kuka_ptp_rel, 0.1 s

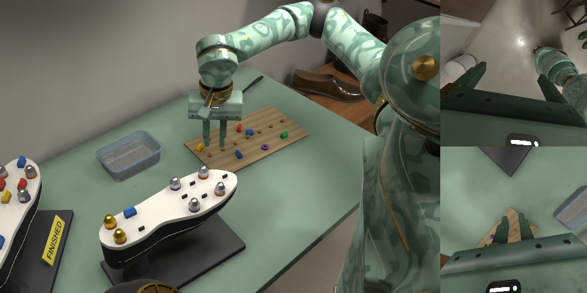R joints 110 61 -98 117 -119 106 -80, 451 -274 145, 1 1 -100, 98 22 1, 22. L joints 126 13 70 109 23 116 14, 202 579 301, 0 0 -100, 0 -100 0, 110. Torso joints 259. Base. Camera 273 466 787, 16 -74 -66, -97 -23 2

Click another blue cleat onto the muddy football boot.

R: PTP_REL {A1 -0.80, A2 3.19, A3 -1.37, A4 0.62, A5 -0.83, A6 -1.93, A7 -6.09}
